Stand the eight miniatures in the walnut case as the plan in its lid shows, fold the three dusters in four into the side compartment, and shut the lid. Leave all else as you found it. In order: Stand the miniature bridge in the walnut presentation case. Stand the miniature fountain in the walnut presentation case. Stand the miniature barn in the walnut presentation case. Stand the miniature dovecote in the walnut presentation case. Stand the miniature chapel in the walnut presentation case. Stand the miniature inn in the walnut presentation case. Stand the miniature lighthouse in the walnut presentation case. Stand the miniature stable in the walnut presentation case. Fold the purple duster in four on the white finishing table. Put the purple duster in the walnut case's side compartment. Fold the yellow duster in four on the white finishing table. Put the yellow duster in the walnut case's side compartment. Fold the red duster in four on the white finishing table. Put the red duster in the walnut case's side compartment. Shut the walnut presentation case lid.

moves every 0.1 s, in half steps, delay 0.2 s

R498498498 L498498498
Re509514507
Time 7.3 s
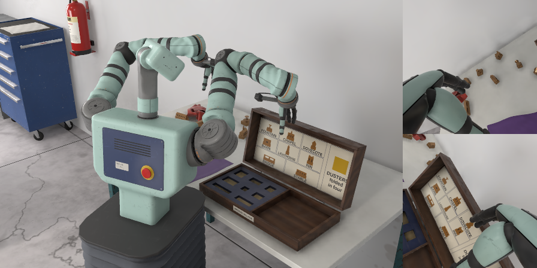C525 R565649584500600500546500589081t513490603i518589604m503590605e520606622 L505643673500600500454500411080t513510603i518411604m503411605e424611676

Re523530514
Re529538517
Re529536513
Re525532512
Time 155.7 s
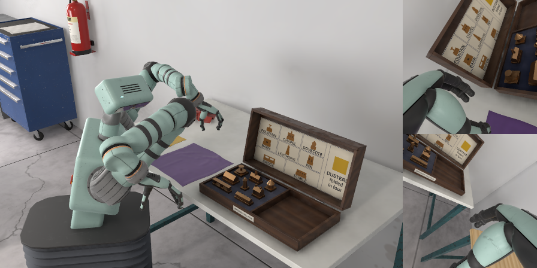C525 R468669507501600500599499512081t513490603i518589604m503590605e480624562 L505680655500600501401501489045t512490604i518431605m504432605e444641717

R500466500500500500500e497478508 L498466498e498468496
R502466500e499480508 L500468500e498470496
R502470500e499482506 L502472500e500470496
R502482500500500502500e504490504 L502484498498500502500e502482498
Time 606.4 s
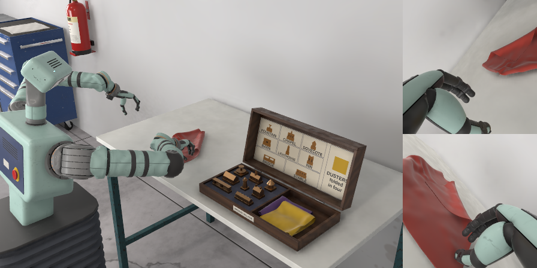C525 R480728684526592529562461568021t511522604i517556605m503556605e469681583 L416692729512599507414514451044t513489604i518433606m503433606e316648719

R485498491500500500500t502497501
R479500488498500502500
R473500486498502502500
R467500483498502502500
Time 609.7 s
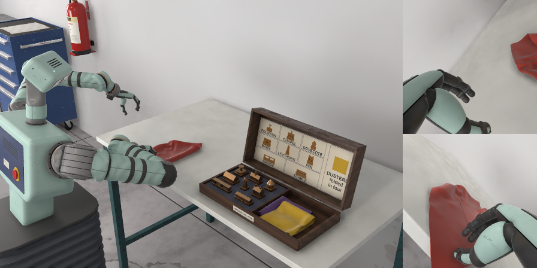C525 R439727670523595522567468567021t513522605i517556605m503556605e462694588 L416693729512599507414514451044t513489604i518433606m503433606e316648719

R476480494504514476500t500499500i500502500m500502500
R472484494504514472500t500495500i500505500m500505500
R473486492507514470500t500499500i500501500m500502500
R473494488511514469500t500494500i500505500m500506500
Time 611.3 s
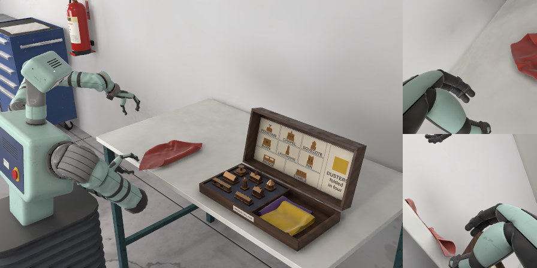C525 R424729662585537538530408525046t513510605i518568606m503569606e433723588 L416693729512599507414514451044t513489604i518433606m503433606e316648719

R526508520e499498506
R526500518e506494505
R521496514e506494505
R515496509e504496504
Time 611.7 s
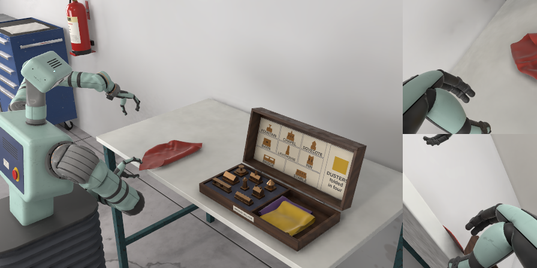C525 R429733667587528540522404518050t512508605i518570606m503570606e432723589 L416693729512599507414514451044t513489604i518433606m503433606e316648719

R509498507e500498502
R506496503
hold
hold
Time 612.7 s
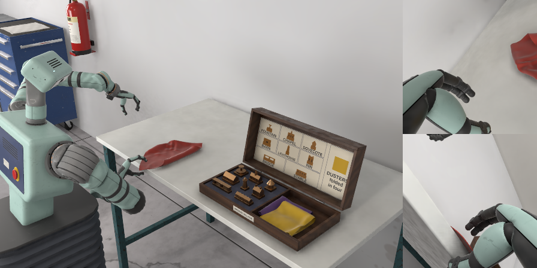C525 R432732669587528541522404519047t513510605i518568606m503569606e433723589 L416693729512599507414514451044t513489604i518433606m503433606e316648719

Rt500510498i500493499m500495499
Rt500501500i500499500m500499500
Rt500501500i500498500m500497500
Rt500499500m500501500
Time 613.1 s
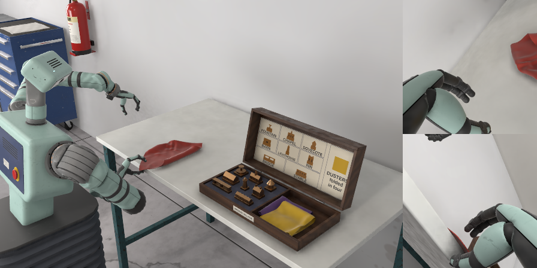C525 R432731669587528541523404519033t513517604i518562605m503564605e433723589 L416693729512599507414514451044t513489604i518433606m503433606e316648719

Rt501509498i500494499m500497499
Rt502521494i500487497m500494498
Rt500501500i500499500m500500501
R500496498t501510498i500495499m500497500
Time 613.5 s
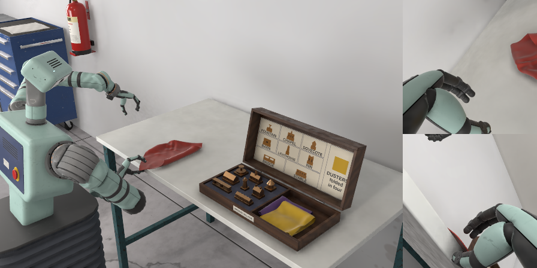C525 R432732669587528541523404519024t513522603i518557604m503561604e433723589 L416693729512599507414514451044t513489604i518433606m503433606e316648719

Rt500494502i500503501m500500501
R500498498t500497502i500500501m500496500
R498498496t500500502i500499502m500496501
Ri500498501
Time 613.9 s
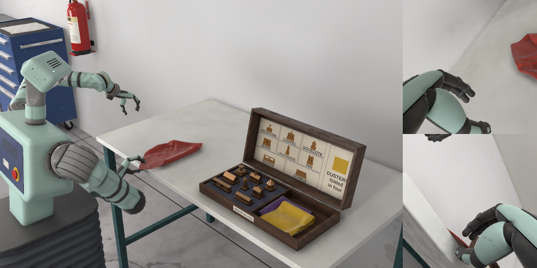C525 R432731669587528541523404519021t512524604i518556605m503559605e433723589 L416693729512599507414514451044t513489604i518433606m503433606e316648719

R496496496t500504500i500495500m500495500
R497496494t500506500i500493500m500494500
Rm500494500
Rm500495500
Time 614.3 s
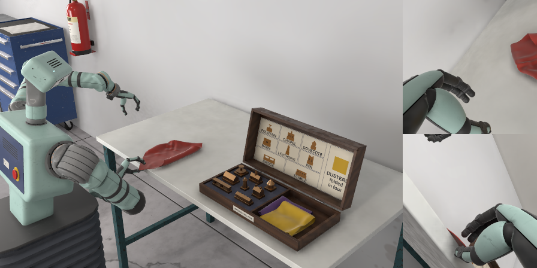C525 R431731668587528541523404519013t513527605i518552606m503553605e433723589 L416693729512599507414514451044t513489604i518433606m503433606e316648719

Rt501507498i500494498m500497499
R498498498t500502500i500496500m500497500
Rt500504500i500494500m500495500
R498496496
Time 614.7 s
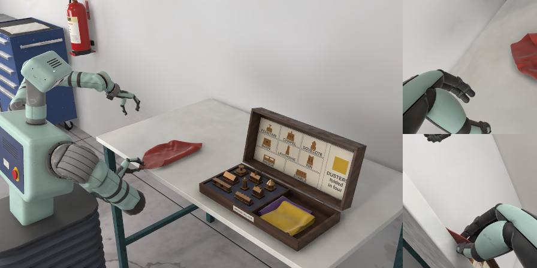C525 R431732668587528541522404519002t513533604i518545605m503548605e433723589 L416693729512599507414514451044t513489604i518433606m503433606e316648719

Rt500505500i500494498m500495500
Rt500507500i500494498m500494500
Rt500505499m500494499
Rt500508498i499496499m500497499
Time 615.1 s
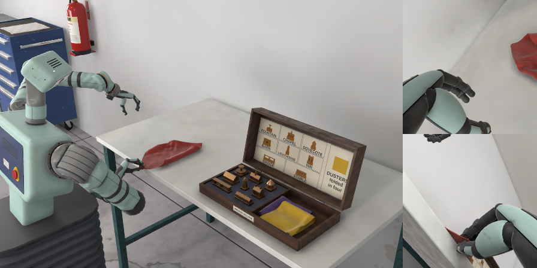C525 R431731668587528541522404519000t513532606i518543606m503544606e433723588 L416693729512599507414514451044t513489604i518433606m503433606e316648719

Rt502523492i498486494m501492496
Rt504535484i497479489m501489494
Rt505540479i497475486m501487492
Ri499475486
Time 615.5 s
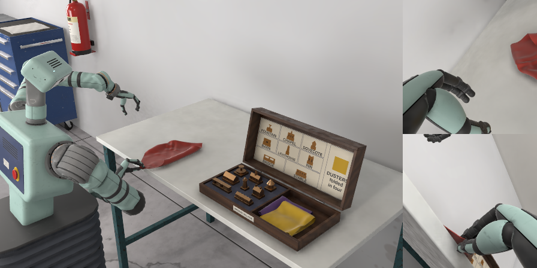C525 R431731668587528541522404519000t511534606i516543606m504541606e433723588 L416693729512599507414514451044t513489604i518433606m503433606e316648719

hold
hold
hold
hold
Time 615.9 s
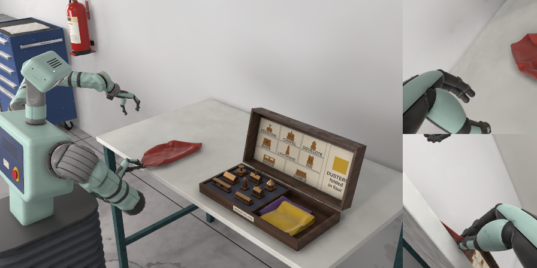C525 R431731668587528540523404519000t512537605i518542605m504541605e433723588 L416693729512599507414514451044t513489604i518433606m503433606e316648719

hold
hold
R502498496
hold
R502498496
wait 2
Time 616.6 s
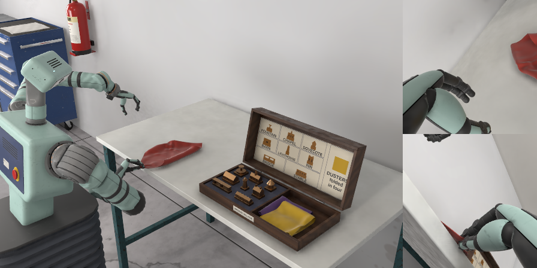C525 R431732668587528541522404519000t512537605i518542605m504541605e433723588 L416693729512599507414514451044t513489604i518433606m503433606e316648719

R502492498
R502484498498498504500 L498496498500498500500
R504476500493498507500 L496496498
R506470503491498511500 L494494499500498500500i500499500m500499500
R508464505491496515500 L492494499496496498500
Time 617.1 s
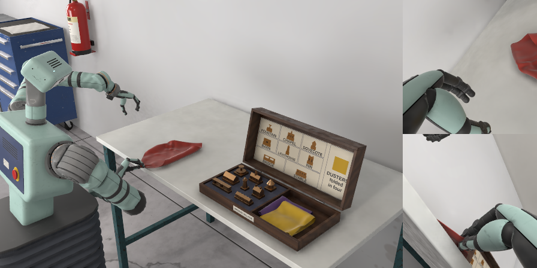C525 R432730668586531541524405520000t512537605i518542605m504541605e435722588 L416693729512599507414514451044t513489604i518433606m503433606e316648719

R513458509488496517500 L490494499490496495500t500501500
R517454512486496521500t504533483i496478488m501489493e531472511 L488496501486498495500
R519450514484494525500t505534482m501488493e533468513 L486496503485498493500t500501500i500499500m500499500
R522446518482494526500t504527487i497482491m501491495e529468513 L486496503485498493500
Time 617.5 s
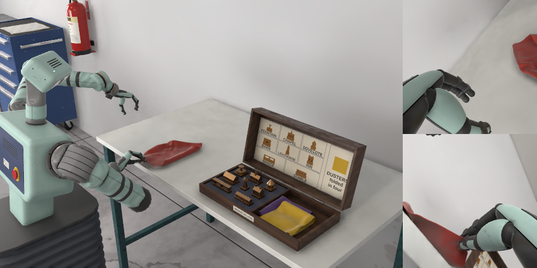C525 R434723670580545540535411529000t512538605i518542605m504541606e441717589 L414692730514599502416513448045t513490605i518432606m503432606e313648718

R522444518481494528500t504528487i497481490e523470514 L486496501483498492500t500501500
R521442516483494529500t504526488i497481491e519472516 L486496499483498490500
R520440518485494529500t503518493i498486494m502494497e514472519 L486496499483496490500t500501500i500499500m500499500
R518438518486494527500 L488496497483496490500
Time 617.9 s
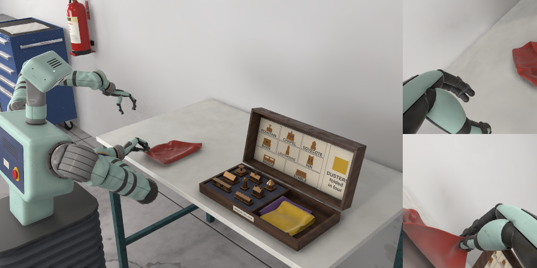C525 R438712674567565535551425543000t511538605i518543606m502540605e446711592 L411692730520597490417511445046t513490605i518431606m503431606e308648717

R517436518488494525500 L490496497483498490500
R515436517488496523500 L490496497483498492500
R513436517488498521500e491472537 L488498495483498492500t500501500
R513436515490498521500e491468537 L488498495485498491500
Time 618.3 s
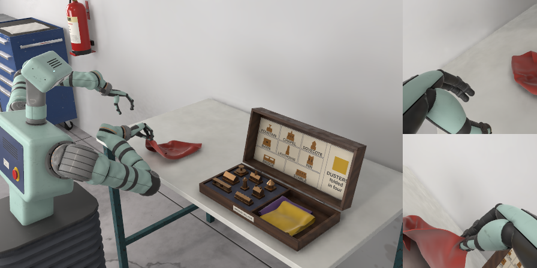C525 R442700678550581530562442553000t511538605i517543606m502541606e446706598 L409692730527594478419510442048t513491605i518430606m503430606e304648716

R513436515490496521500e488468539 L490498495485498491500
R513436515490496523500e484464541 L491498493483498492500
R513436515490498521500 L491498493485498493500i500499500m500499500
R511436513492498519500e486450539 L493498493485498491500
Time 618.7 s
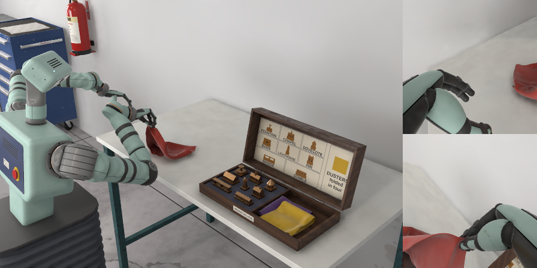C525 R444687682535591523569458559000t511538605i517543606m502541606e442699607 L407692729534588467421507439048t513492605i518430606m503430606e301648715

R507436511492498517500t504522491i499484493m502492496e503440532 L493498491485498491500
R503434508493498513500t504518493i499486494m502493497e512432527 L495498491485498493500
R500434504493498509500e514428521 L497500492485500493500
R498432502495500508500e517426516 L499498492487500491500
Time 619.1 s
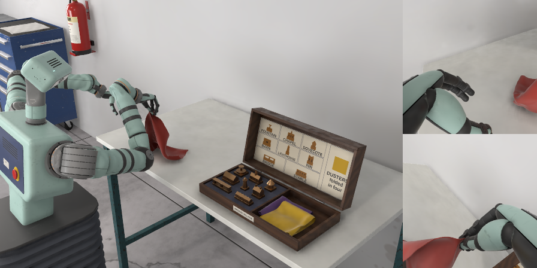C525 R446673686520596517573474563000t511538605i517543606m503541606e441687615 L405692728540581457422505437049t513492605i518430606m503430606e298649714

R496434500495500506500t503520492i498485493m500492496e517424510 L499498492487498491500
R494434499495500506500t504524490i498483492m500491495e518420506 L501498490487498491500
R494434497495500506500t504527487i497481490m501490494e518416500 L501498490487500493500
R494438497497500506500t505530485i495479489m503489494e514420495 L499500492487500493500
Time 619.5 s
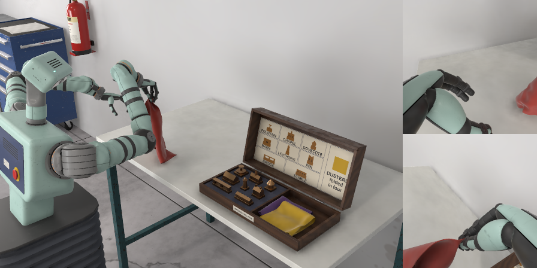C525 R445660687515598512574481564000t512537605i519543606m502541606e444670618 L405692727545573449423503436049t513492605i518430606m503429606e297650714

R494440497497500506500t505533482i495477487m502488493e507426495 L501500492489498493500
R494448497497500506500t506535480i495475486m502486492e503436494 L501498492491498493500
R496454496498500504500e501444494 L499498494491500493500
R496458496498500504500t505532482i495477487m501487492e496448496 L499498494490500495500
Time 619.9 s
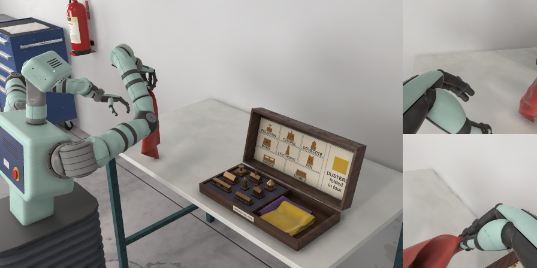C525 R444647688511599509575486564000t512538605i519543606m503541606e446653617 L406693725550566443424501435049t513492605i518430606m503429606e296652714

R496462498498498504500t504526488i496481491m501490495e494452495 L501498494492500495500
R496468498t502518493i497486494m501492496e494462495 L501498494494500495500
R496474496500500502500e492472499 L501498494496498498500
R498480496e496478496 L501496494496498498500
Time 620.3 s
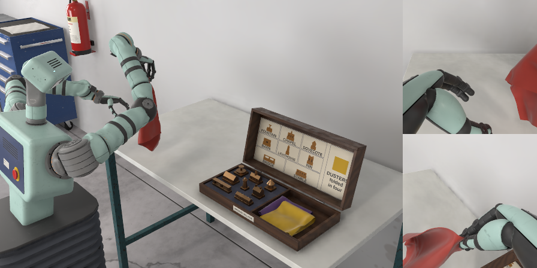C525 R444639688508599507575489565000t513538605i519542606m504541606e445642615 L406693725552560439424500435049t513492605i518430606m503429606e296654714

R498486496500500502500e496484498
R498490496e496494502 L500498496
Re498498502
L498498496
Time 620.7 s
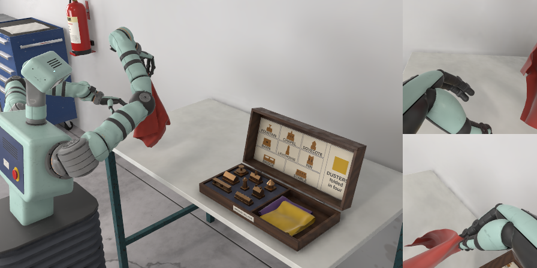C525 R443635688507600506576491565000t512537605i519542606m503541606e445638615 L406692724554558438424500435049t513492605i518430606m503429606e295654714

hold
hold
hold
R499496492
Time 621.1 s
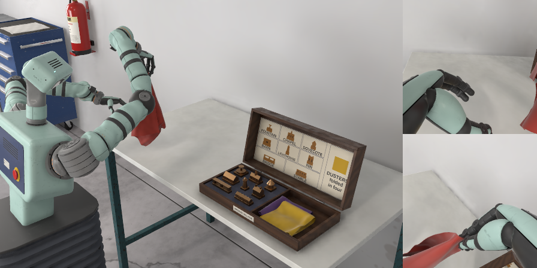C525 R443636688507600506576491565000t512537605i519542606m503541606e445638614 L406693724553558438424500435049t513492605i518430606m503429606e295654714

L498496496
hold
hold
hold
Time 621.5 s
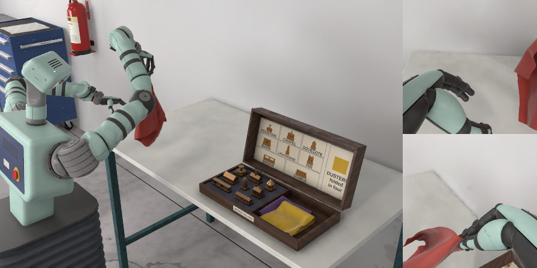C525 R443635688507600506576491565000t512537605i519542606m503541606e445638614 L406693724553558438424500435049t513492605i518430606m503429606e295654714

hold
hold
hold
hold
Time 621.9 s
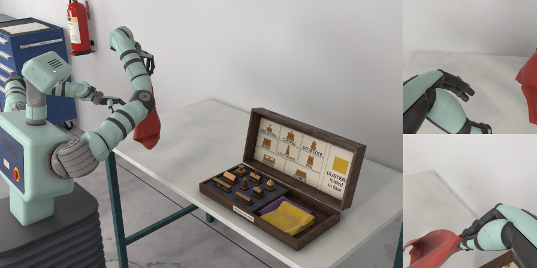C525 R443635688507600506576491565000t512537605i519542606m503541606e445638614 L405693724553558438424500435049t513492605i518430606m503429606e295654714

hold
hold
hold
hold
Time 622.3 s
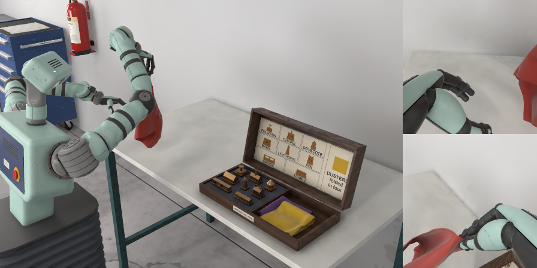C525 R443635688507600506576491565000t512537605i519542606m503541606e445638614 L405693724553558438424500435049t513492605i518430606m503429606e295654714

hold
hold
hold
hold
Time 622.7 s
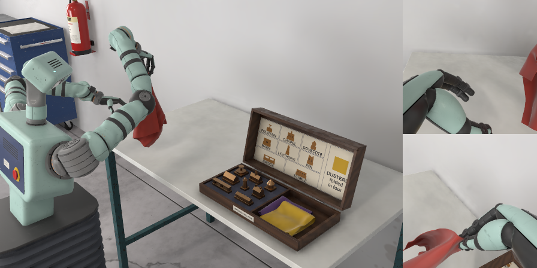C525 R443635688507600506576491565000t512537605i519542606m503541606e445638614 L405693724553558438424500435049t513492605i518430606m503429606e295654714

hold
hold
hold
hold
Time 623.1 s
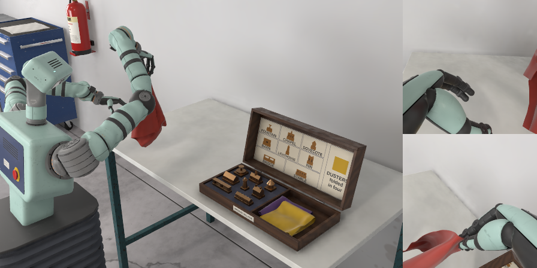C525 R443635688507600506576491565000t512537605i519542606m503541606e445638614 L405693724553558438424500435049t513492605i518430606m503429606e295654714

hold
hold
hold
hold
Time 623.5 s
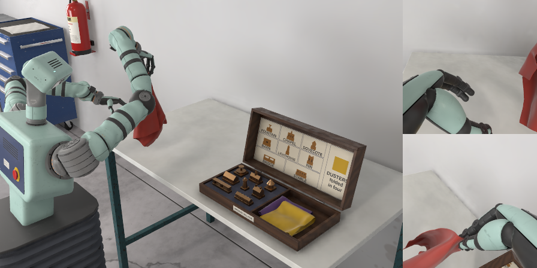C525 R443635688507600506576491565000t512537605i519542606m503541606e445638614 L405693724553558438424500435049t513492605i518430606m503429606e295654714

hold
hold
hold
hold
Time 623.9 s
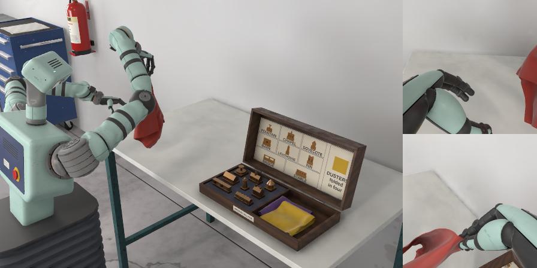C525 R443635688507600506576491565000t512537605i519542606m503541606e445638614 L405693724553558438424500435049t513492605i518430606m503429606e295654714

hold
hold
hold
hold
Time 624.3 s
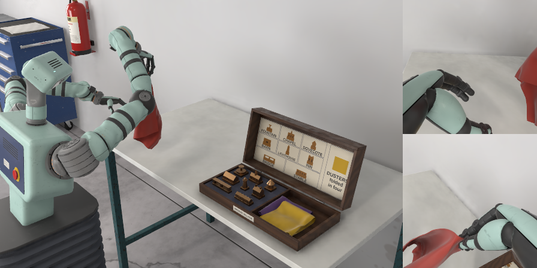C525 R443635688507600506576491565000t512537605i519542606m503541606e445638614 L405693724553558438424500435049t513492605i518430606m503429606e295654714

hold
hold
hold
hold
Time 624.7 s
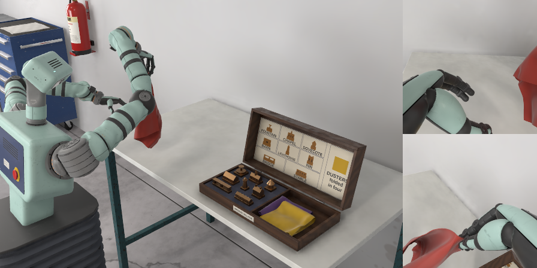C525 R443635688507600506576491565000t512537605i519542606m503541606e445638614 L405693724553558438424500435049t513492605i518430606m503429606e295654714

hold
hold
hold
hold
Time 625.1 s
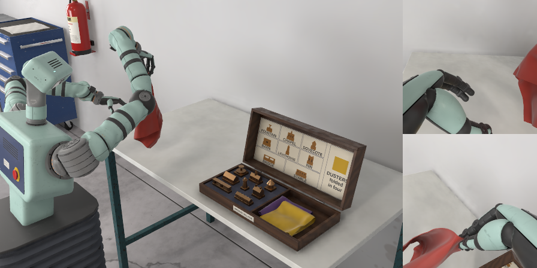C525 R443635688507600506576491565000t512537605i519542606m503541606e445638614 L405693724553558438424500435049t513492605i518430606m503429606e295654714

hold
hold
hold
hold
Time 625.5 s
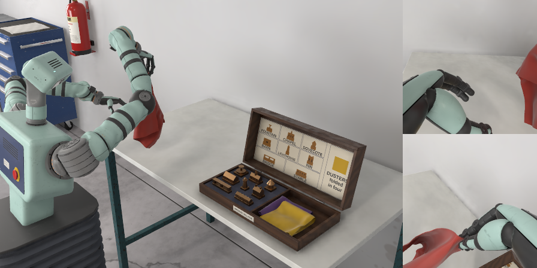C525 R443635688507600506576491565000t512537605i519542606m503541606e445638614 L405693724553558438424500435049t513492605i518430606m503429606e295654714

hold
hold
hold
hold
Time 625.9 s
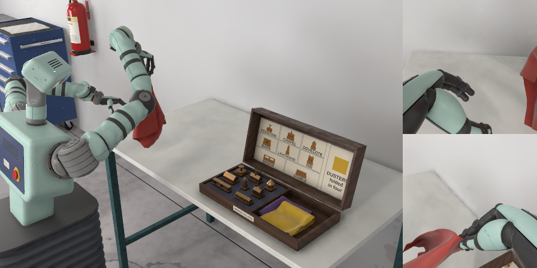C525 R443635688507600506576491565000t512537605i519542606m503541606e445638614 L405693724553558438424500435049t513492605i518430606m503429606e295654714

hold
hold
hold
hold
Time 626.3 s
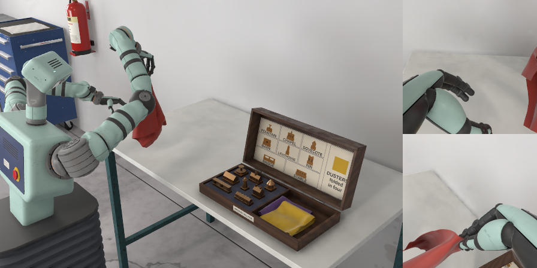C525 R443635688507600506576491565000t512537605i519542606m503541606e445638614 L405693724553558438424500435049t513492605i518430606m503429606e295654714

hold
hold
hold
hold
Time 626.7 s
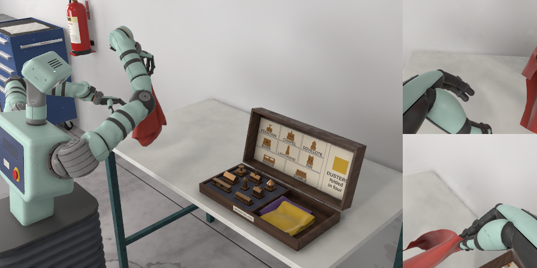C525 R443635688507600506576491565000t512537605i519542606m503541606e445638614 L405693724553558438424500435049t513492605i518430606m503429606e295654714

hold
hold
hold
hold
hold
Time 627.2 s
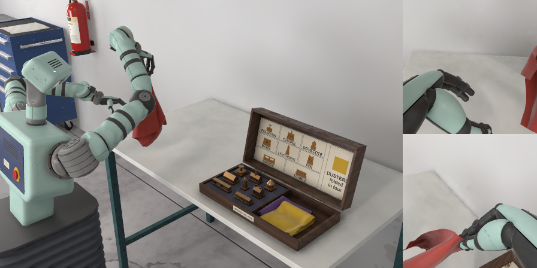C525 R443635688507600506576491565000t512537605i519542606m503541606e445638614 L405693724553558438424500435049t513492605i518430606m503429606e295654714

hold
hold
hold
hold
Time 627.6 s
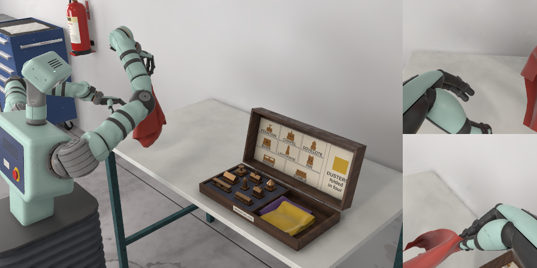C525 R443635688507600506576491565000t512537605i519542606m503541606e445638614 L405693724553558438424500435049t513492605i518430606m503429606e295654714

hold
hold
hold
hold
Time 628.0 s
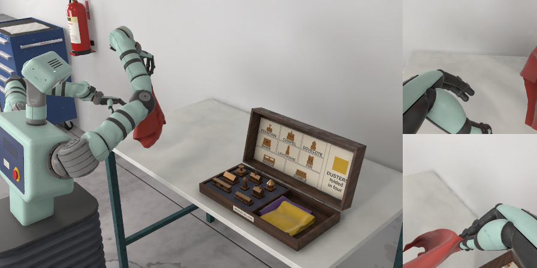C525 R443635688507600506576491565000t512537605i519542606m503541606e445638614 L405693724553558438424500435049t513492605i518430606m503429606e295654714

hold
hold
hold
hold
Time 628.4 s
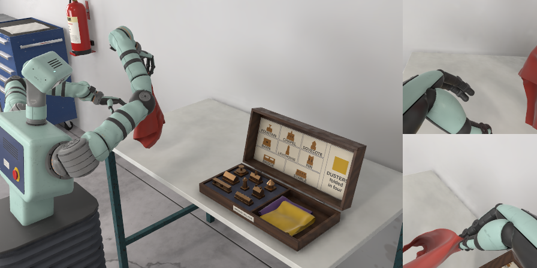C525 R443635688507600506576491565000t512537605i519542606m503541606e445638614 L405693724553558438424500435049t513492605i518430606m503429606e295654714

hold
hold
hold
hold
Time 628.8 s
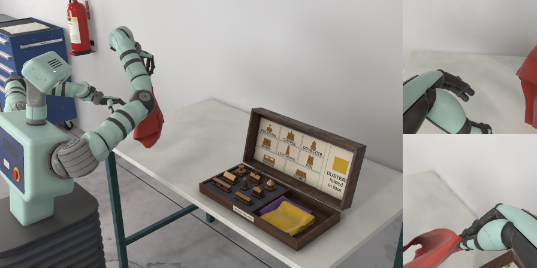C525 R443635688507600506576491565000t512537605i519542606m503541606e445638614 L405693724553558438424500435049t513492605i518430606m503429606e295654714

hold
hold
hold
hold
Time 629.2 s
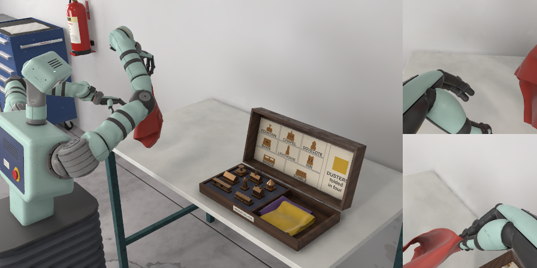C525 R443635688507600506576491565000t512537605i519542606m503541606e445638614 L405693724553558438424500435049t513492605i518430606m503429606e295654714

L501496492498498498500
L501494486496492496500
L502492480497488494500
L504492474495484491500m500501500
L504492472495482491500t500499500i500501500
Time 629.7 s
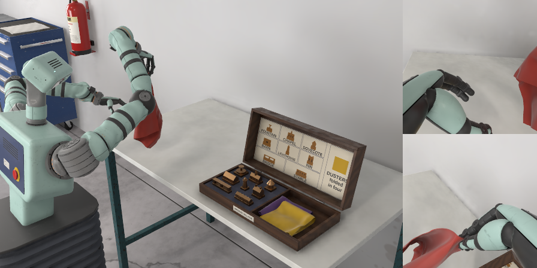C525 R443635688507600506576491565000t512537605i519542606m503541606e445638614 L406692722557555439427500432049t513492605i518430606m503429606e294653713

L506490472495482491500
L507490470493484491500
L505488466491482489500
L505488464491476489500m500501500
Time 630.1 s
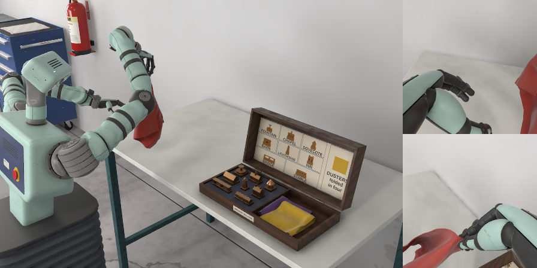C525 R443635688507600506576491565000t512537605i519542606m503541606e445638614 L407691717568548445437502423048t513491605i518430606m503430606e294646712

L505488464493472489500t500497500i500501500
L507490463493472487500t500492499i500504499m500503499
L513490463493472487500t500498500i500501500m500502500e537490513
L519488466493470487500t500501500m500501500e555490517
